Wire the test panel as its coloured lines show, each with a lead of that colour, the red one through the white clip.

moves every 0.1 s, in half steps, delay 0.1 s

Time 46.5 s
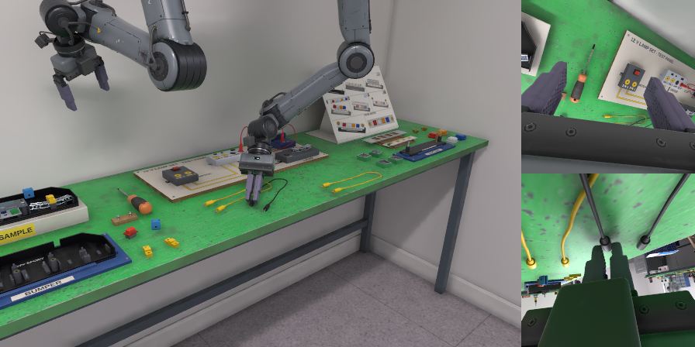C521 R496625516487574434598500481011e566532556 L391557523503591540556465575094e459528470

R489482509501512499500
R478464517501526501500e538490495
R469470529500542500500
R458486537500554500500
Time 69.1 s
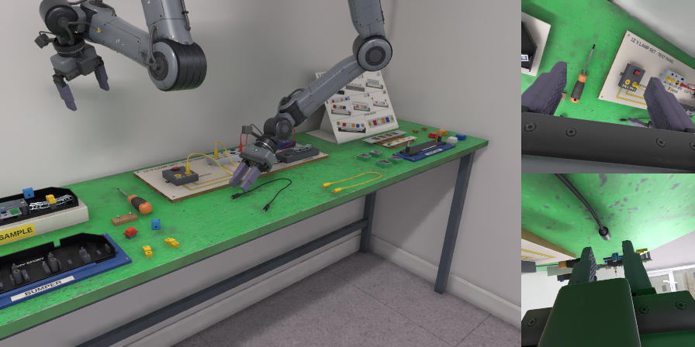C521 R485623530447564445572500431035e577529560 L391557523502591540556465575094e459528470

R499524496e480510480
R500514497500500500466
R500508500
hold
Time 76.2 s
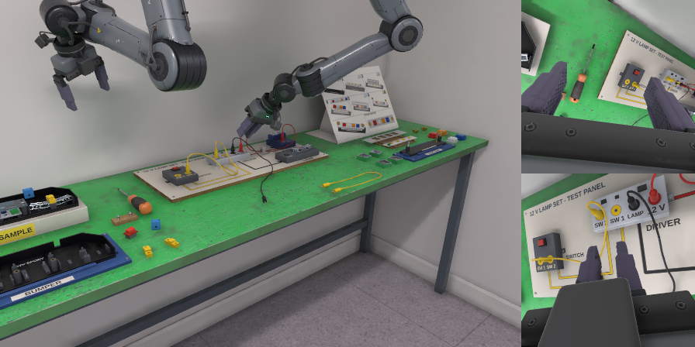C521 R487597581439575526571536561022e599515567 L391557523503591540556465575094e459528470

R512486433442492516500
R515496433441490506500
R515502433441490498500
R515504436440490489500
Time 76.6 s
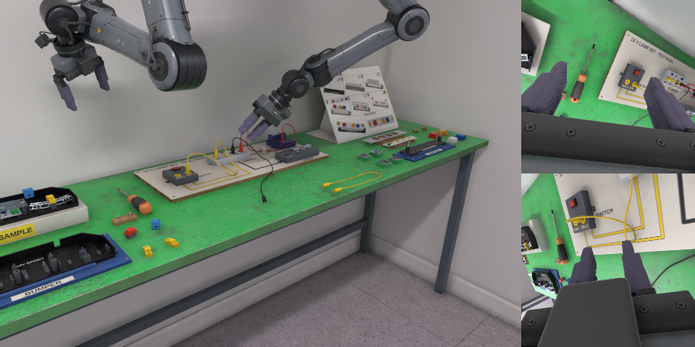C521 R490594567432573490563565543041e604507573 L391557523503591540556465575094e459528470

R518506436442490482500
R519506438445488474500
R520508439449488467500
R520512442454488461500
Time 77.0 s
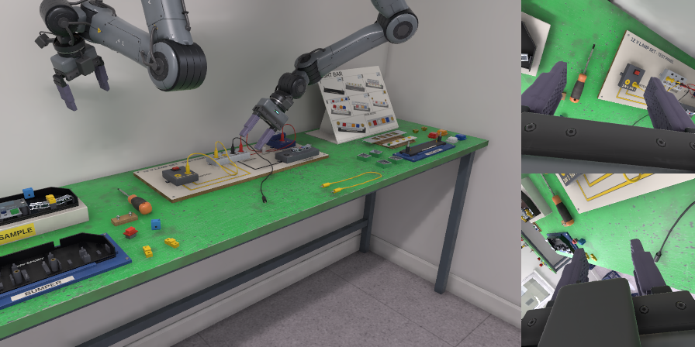C521 R494595551448570451573566517054e596511580 L391557523502591540556465575094e459528470

R523516442458488457500
R523522442465488452500e420534522
R523528445472486448500
R525538449480486444500
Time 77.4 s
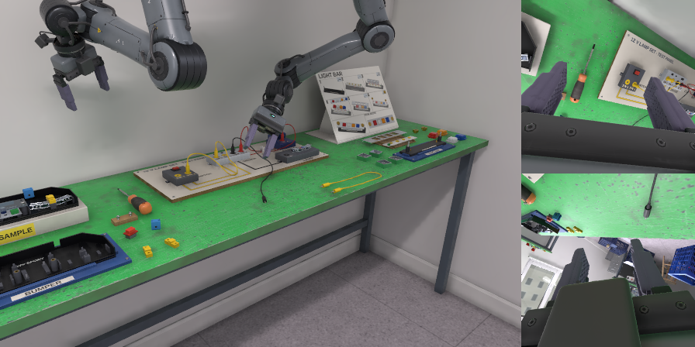C521 R500600538477567430591541510054e580518584 L391557523502592540556465575094e459528470

R525550449487486442500
R522556454492488448500e388530497
R517554466498490459500e398518501
R511540483502492472500e428510499
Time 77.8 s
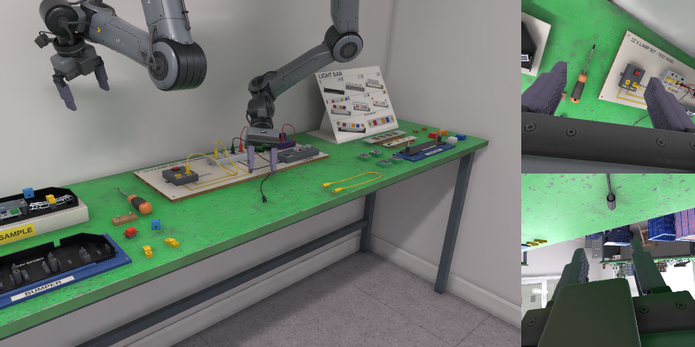C521 R504610529506565424598509515054e562524584 L391557522502592540556466575094e459528470

R506518494
hold
hold
R500500500500500500500
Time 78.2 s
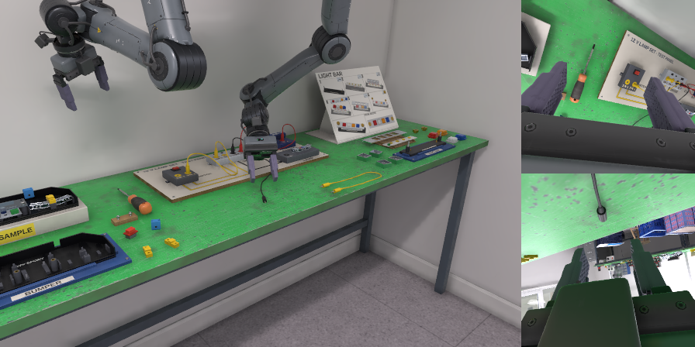C521 R505614527514564425598500518054e553525584 L391557523503591540556465575094e459528470

R500514494500504500481
R503540489500510500500
R505554486500512500500
R503552489500510500500
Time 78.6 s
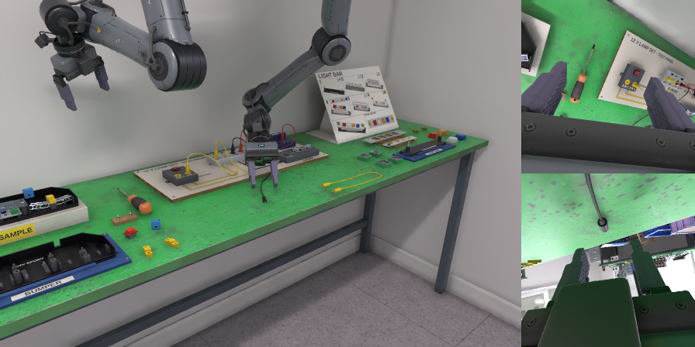C521 R505620526510564424599500513045e553526582 L391557523503591540556465575094e459528470

R498538493
R500522497
R500508500500500500465
hold
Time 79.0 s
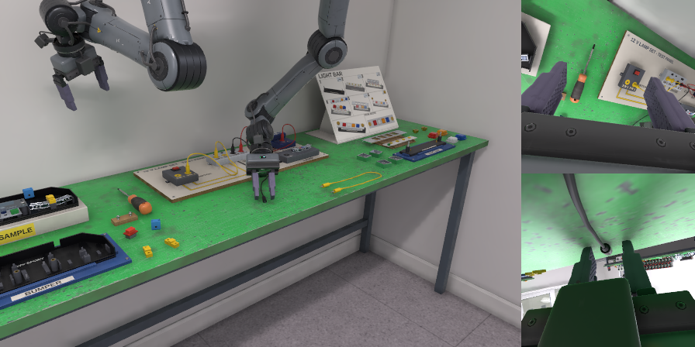C521 R505626524508564424599500510028e550528578 L391557523502591540556465575094e459528470

R501504499
hold
R503488503501502504500
R503458508502502513500
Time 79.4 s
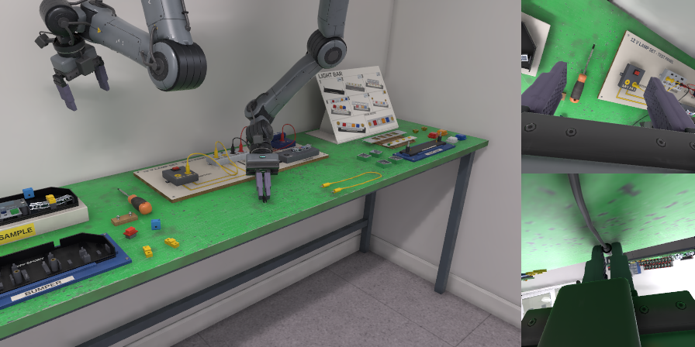C521 R505626525507564424600500510011e549528578 L391557523502591540556465575094e459528470

R505430521503506525500
R506416537503508540500
R509420548508510549500
R509436559516512555500e633436512
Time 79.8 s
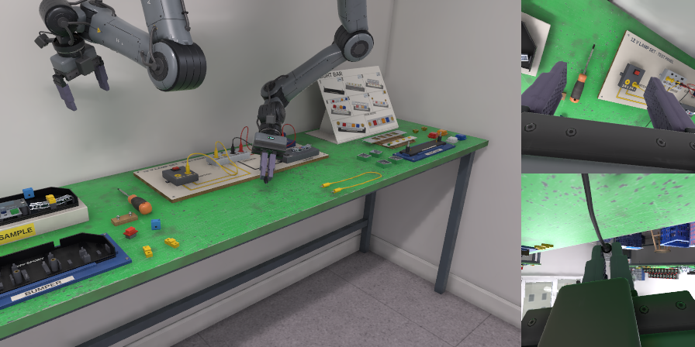C521 R507609532485567427596527505011e577520583 L391557523503591540556465575094e459528470

R511458566525512558500e620432503
R512476571530512555500
R514486572539510549500
R515490576546510545500
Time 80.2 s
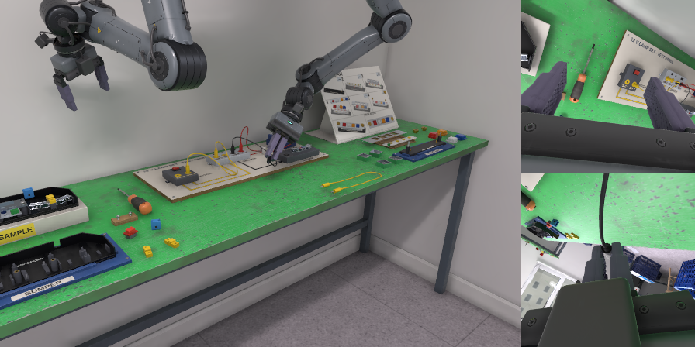C521 R509603545456569442581558507011e596510583 L391557523503591540556465575094e459528470

R518492579550510538500
R521494582556510529500
R522494580560510522500
R524494582562510513500
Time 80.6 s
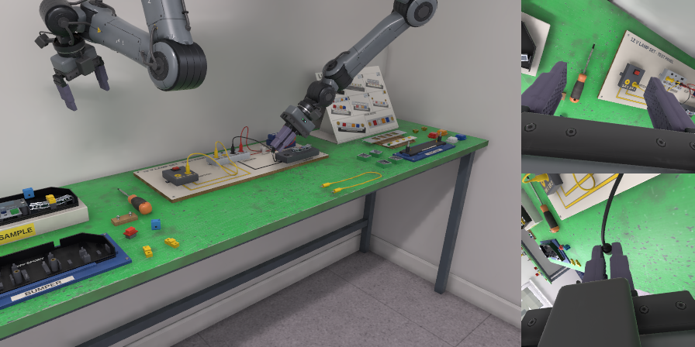C521 R513601562435572474566570529011e610498578 L391557523503591540556465575094e459528470

R527494585562508505500
R528494586564508498500
R531496586562508488500
R531498583559508477500
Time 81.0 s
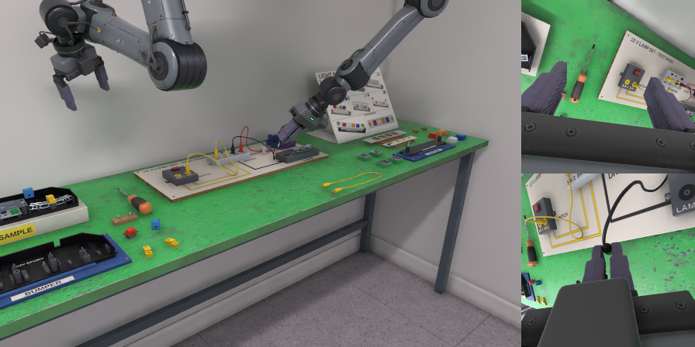C521 R519599580434574512567551554011e616492574 L391557523503591540556465575094e459528470

R529510579553506471500e491522489
R525530572546504467500e479540488
R513544558536504468500e469554483
R505552538524504476500
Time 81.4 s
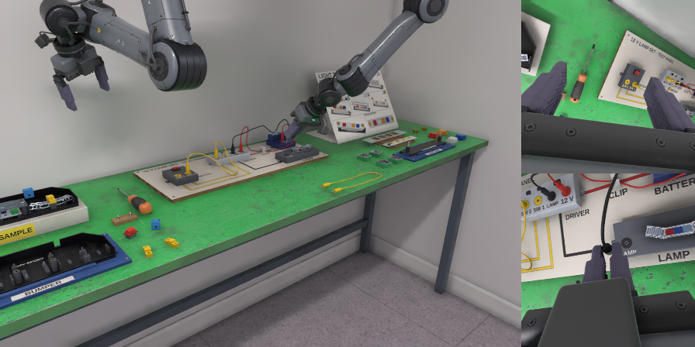C521 R525603597451576542576513564011e615496572 L391557523503591540556465575094e459528470

R500544520513502484500
hold
R500504503
hold
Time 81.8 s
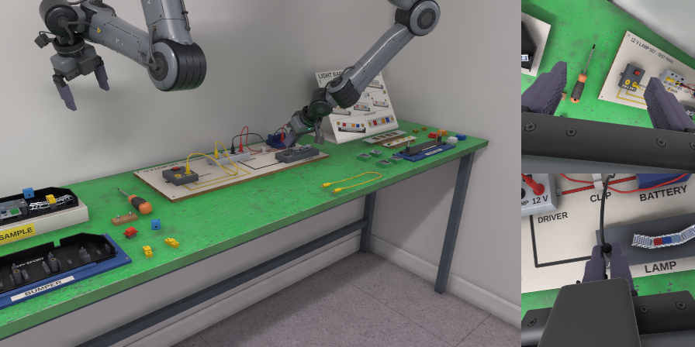C521 R526610600459577549577500564011e609504569 L391557523502591540556465575094e459528470

hold
hold
R500512500
R499524501
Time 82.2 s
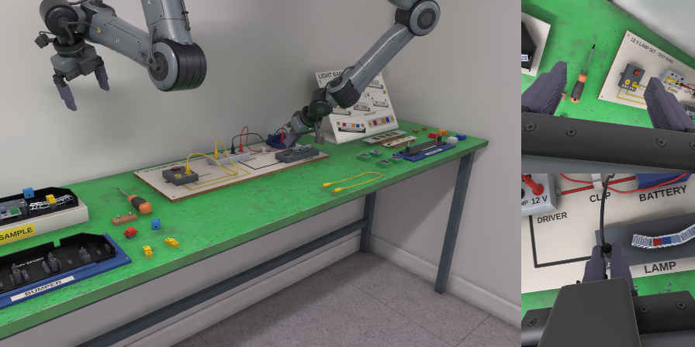C521 R526610601459577549577500564011e609504569 L391557523503591540556465575094e459528470

R499522501
R500516500
R501514499
R501516499
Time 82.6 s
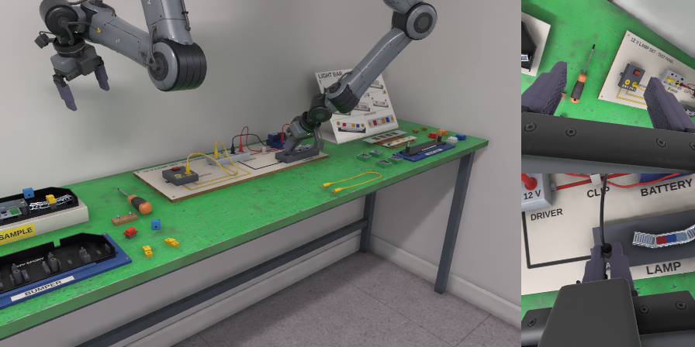C521 R525615601459577549577500564011e607507568 L391557523502591540556465575094e459528470

R503518497
R504520496
R506520494
R507524493
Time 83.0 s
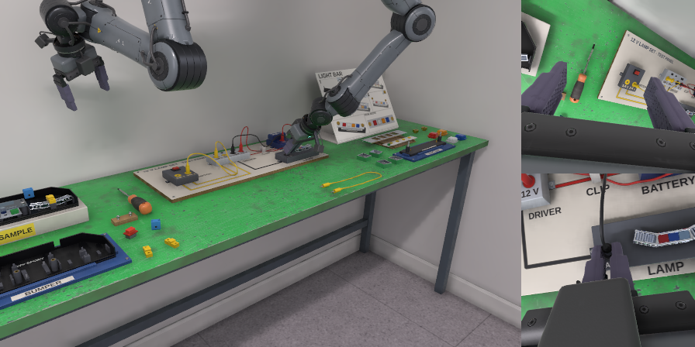C521 R525617601458575550577501564011e606508567 L391557523503591540556465575094e459528470

R507526493
R508524491497500494500
R508522491
hold
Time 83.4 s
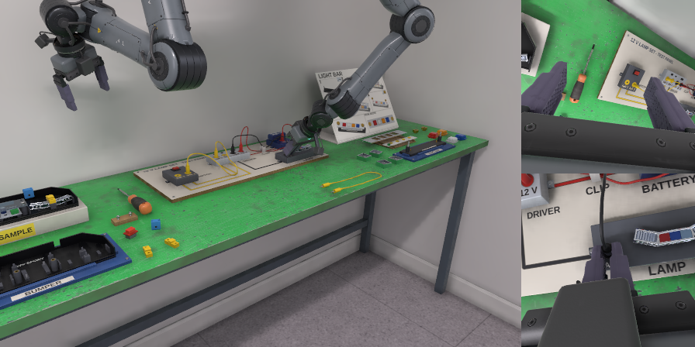C521 R525618601457575551577500564011e606509566 L391557523502591540556465575094e459528470

R506516494
R503508497
R501504499
R501500501
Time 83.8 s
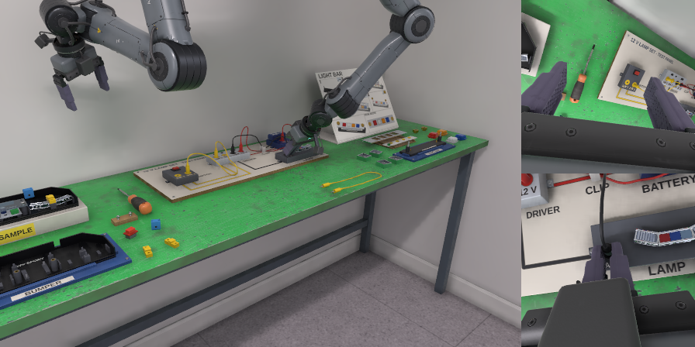C521 R525618601459576550577500564011e606509566 L391557523502591540556465575094e459529470

R501498501
hold
hold
R501498501500500500511
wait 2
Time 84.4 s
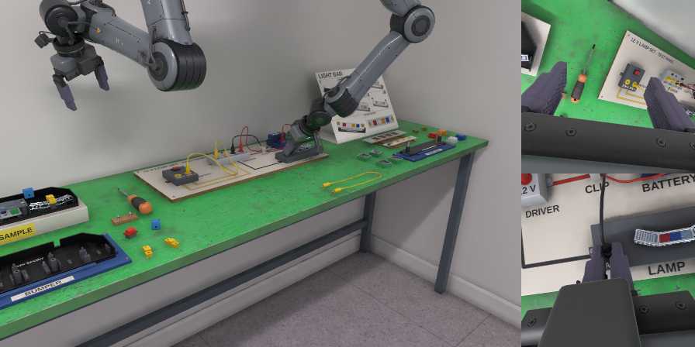C521 R525618601459577549577500564011e606509567 L391557522502591540556465575094e459528470

hold
hold
hold
R507492487
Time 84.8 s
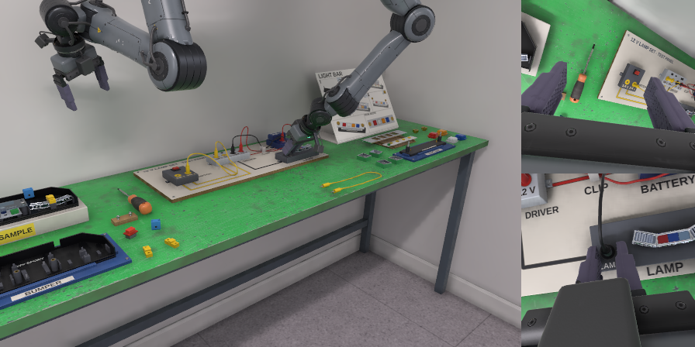C521 R525617601459577550577500564022e606509567 L391557523503591540556465575094e459528470

R521472473
R533452460496504504500
R540434450489508514500
R536430451481514526500
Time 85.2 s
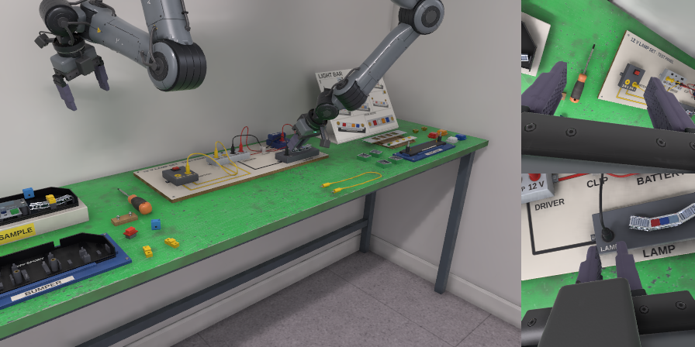C521 R531609594458577549578504562022e611503566 L391557523503591540556465575094e459528470

R528436460471520533500e541428521
R519450466462524539500
R517466469458524537500
R519480466454524533532
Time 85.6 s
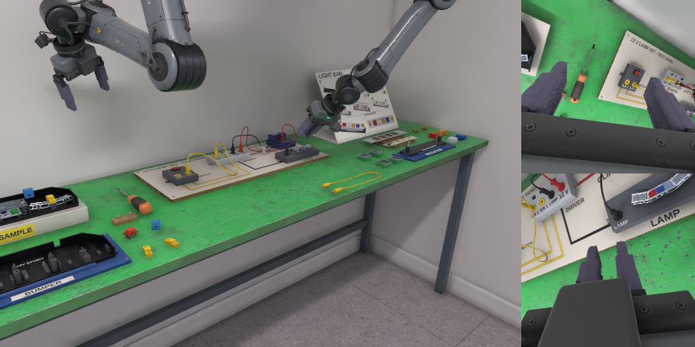C521 R536597585446575538582537544022e621488570 L391557523503591540556465575094e459529470

R519488466452524532500
R519494466451522527500
R521500467448520522500
R519502469446520518500
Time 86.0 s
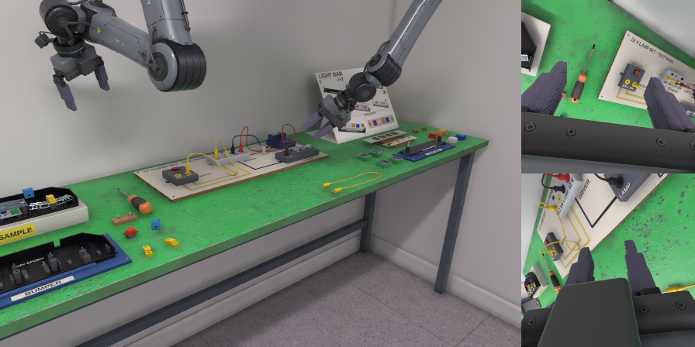C521 R541594578434572521575565510047e624479572 L391557523503591540556465575094e459529470

R519504469446520515500
R522508466444520512500
R522510466442520508500
R521514467442518502500
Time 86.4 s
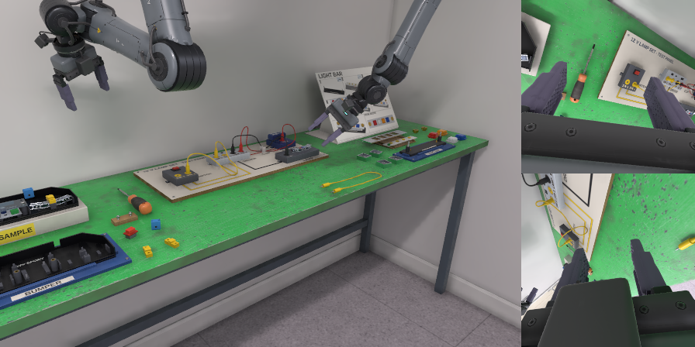C521 R545595570428570502566569470054e624476574 L391557523503591540556465575094e459529470

R521518467443518498500
R524522467442518494500
R524528467442516491500
R522536469443516487500
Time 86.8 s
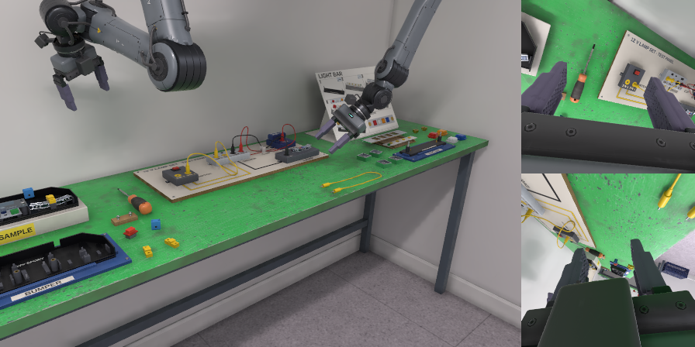C521 R551600563429567481561546435054e623478574 L391557523502591540556465575094e459529470

R524546467445514482500
R521552470452512481500
R517554477462510482500
R513542484474506486500
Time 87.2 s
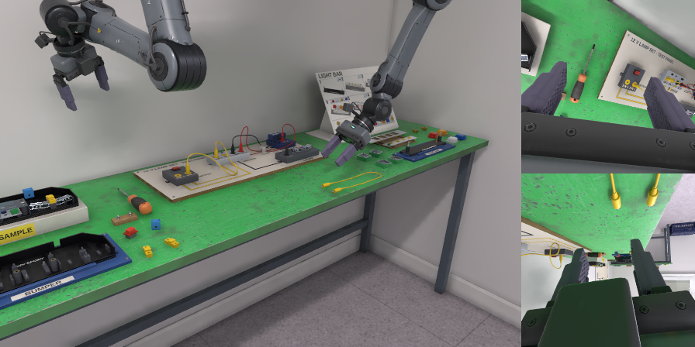C521 R555610556434565462556509417054e619487574 L391557523502591540556465575094e459529470

hold
hold
R501500499
R499502499500500500500
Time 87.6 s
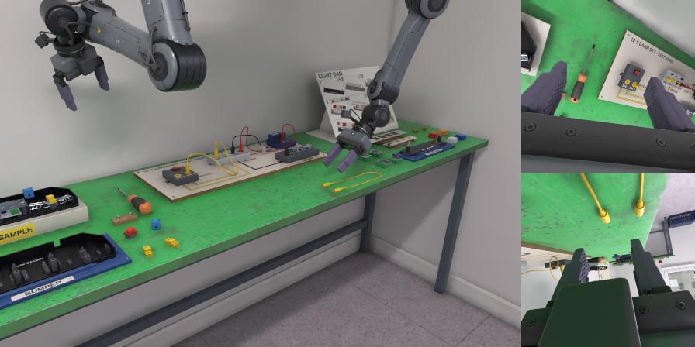C521 R556614555436564459554500416054e616493573 L391557523503591540556465575094e459529470

hold
R500500500
R499508499500498500481e493506507
R491524494500494500500
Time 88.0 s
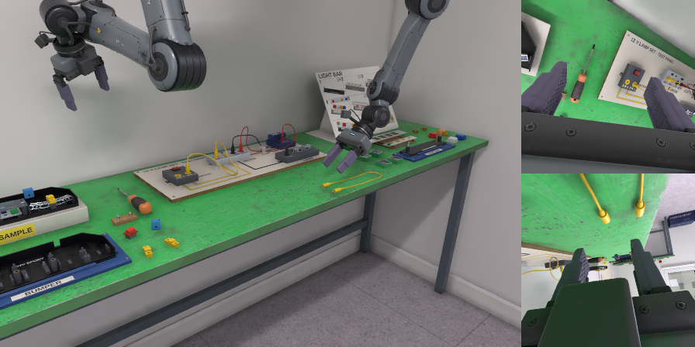C521 R556614555436564458554500416054e616493573 L391557523503591540556465575094e459529470

R483534492500490500500
R481540488500490500500
R489540489501492499500
R491534494
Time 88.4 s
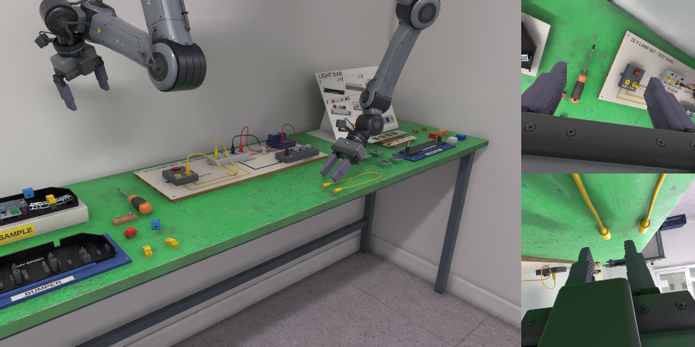C521 R553623552439564454560500420035e609502574 L391557523502591540556465575094e459529470

R496524496
R499514499
R500506500500500500465
hold
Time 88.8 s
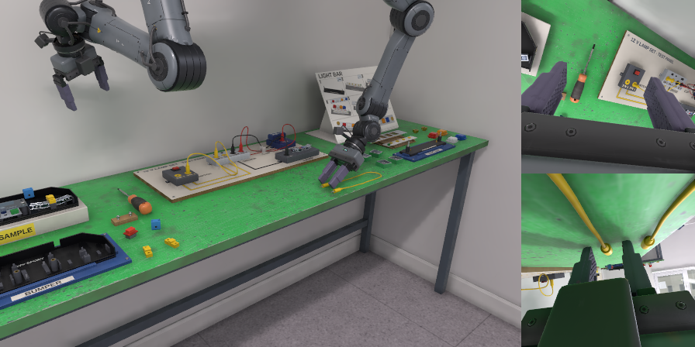C521 R552626552439564454561500420021e607505574 L391557523503591540556465575094e459529470

R499504501
hold
R493488502504498501500
R485462507511498506500
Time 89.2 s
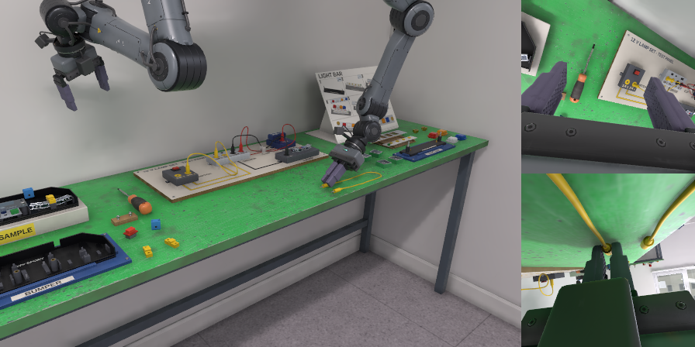C521 R552626552439564454561500421011e607505574 L391557523503591540556465575094e459529470

R476436513520496511500
R466418520528492517500
R449418526538490521500
R434434533548488522500
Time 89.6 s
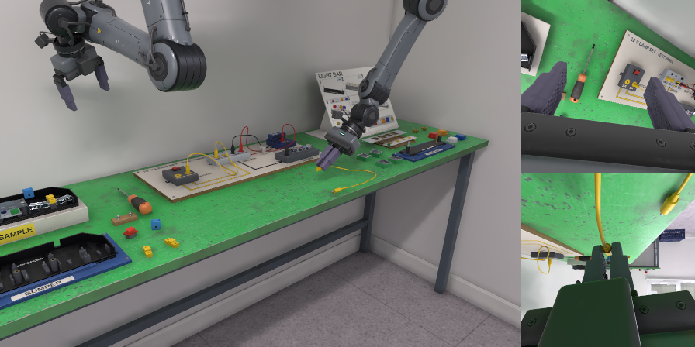C521 R544609556434567465564525427011e617491574 L391557523503591540556465575094e459529470

R425456536553488521500e509480506
R424476538555486518500
R424488541558484512500
R424492541558484506500
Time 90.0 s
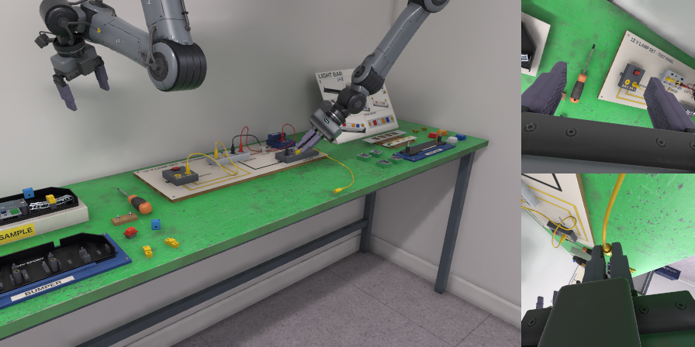C521 R530603564429568483566556449011e618489575 L391557523503591540556465575094e459529470

R424494541557486502500
R424494541557484499500
R424492541556482494500
R424492541556482488500
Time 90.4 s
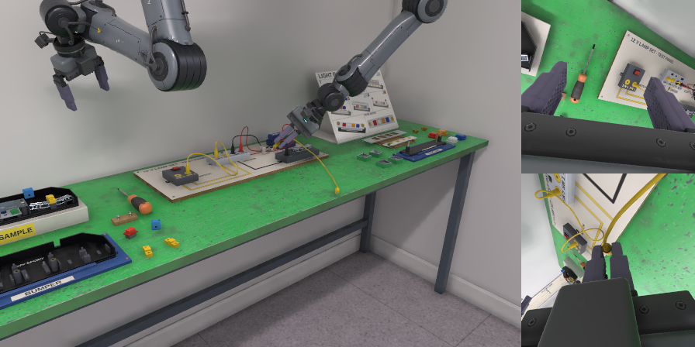C521 R513602573429571505570571486011e614496573 L391557523502591540556465575094e459529470

R424494541556482485500
R424494541554482482500
R426494539551480477500e445554499
R426494539549480473500e436554502
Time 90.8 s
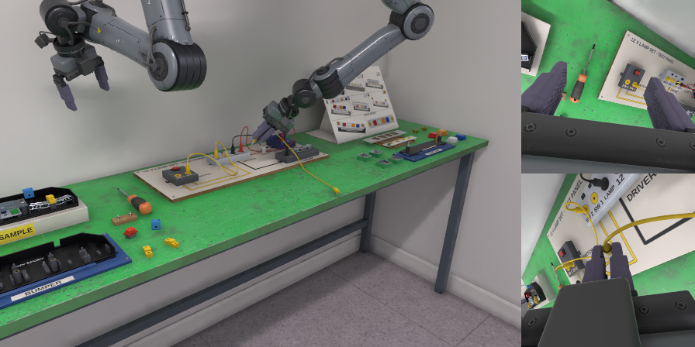C521 R494600583438573527578555529011e603510571 L391557523502592540556465575094e459528470

R426496542548480468500
R426500539545478465500
R433512538539478466500
R445528533532482467500
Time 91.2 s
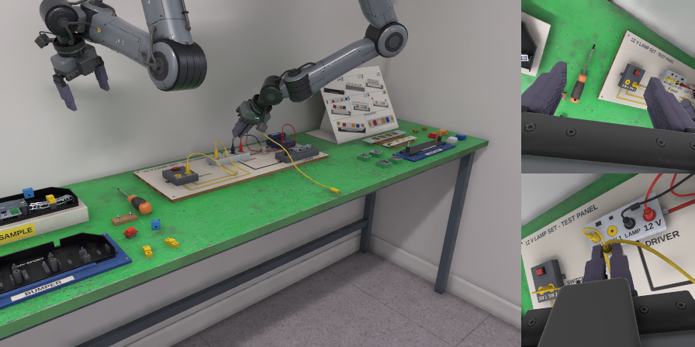C521 R479600591449575542581525553011e590519571 L391557523502592540556465575094e459528470

R464542526524486473500
R476548519517490480500e442520508
R489538511508494489500e463510506
R497518506503496494500
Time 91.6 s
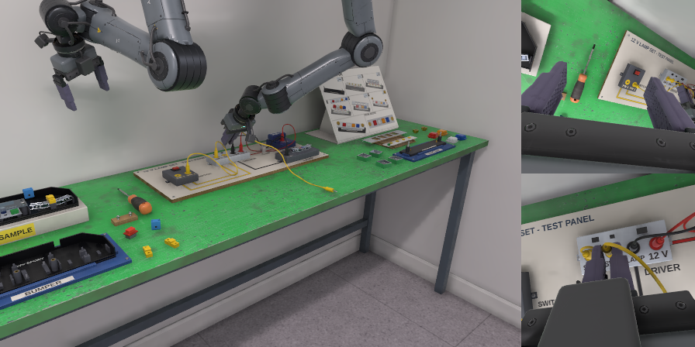C521 R472610597459576550578500563011e572527572 L391557523502591540556465575094e459528470

hold
R500500500500500500500
hold
hold
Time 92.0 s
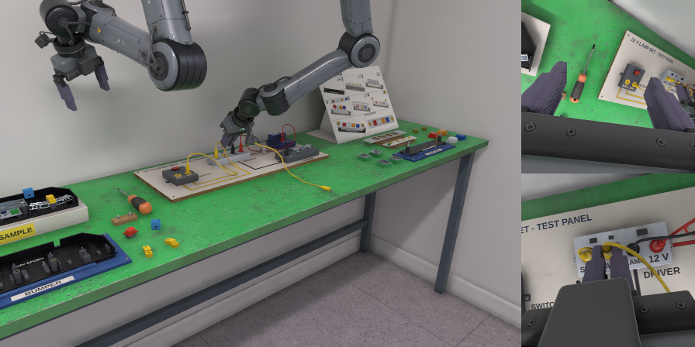C521 R472610597459577550577500563011e572527573 L391557523502591540556465575094e459528470

hold
hold
hold
hold
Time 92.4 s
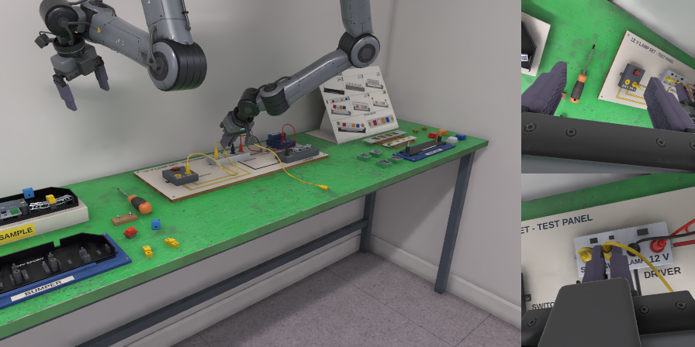C521 R472610597459577550577500563011e572527573 L391557523503591540556465575094e459528470

hold
hold
hold
hold
